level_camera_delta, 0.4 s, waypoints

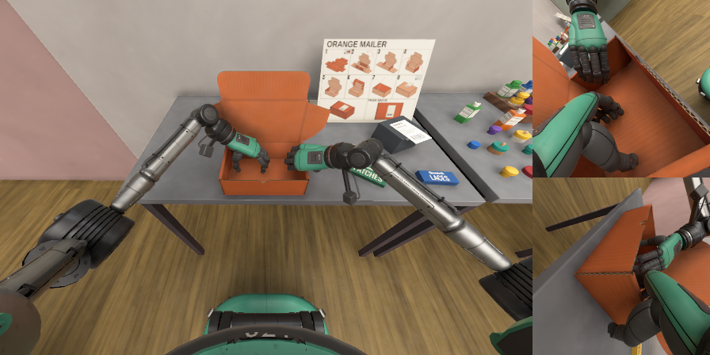R 117 441 388, 3 81 59, -100 0 5, 44, tips 14 18 124, 21 78 126, 4 76 125, -13 74 122, -28 78 109. L -53 458 391, 1 100 1, -100 1 1, 67, tips 14 -6 124, 21 -88 126, 4 -88 125, -13 -88 122, -27 -90 109. Base. Head 0 43. Camera 1255, 0 79 61, 100 0 0

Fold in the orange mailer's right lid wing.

R500484502465494506508t500495500i500502500m500504500r500507500l500505500 L499511499499501501501t503501500i500500499m500501500r500500500l500500500 B500500500
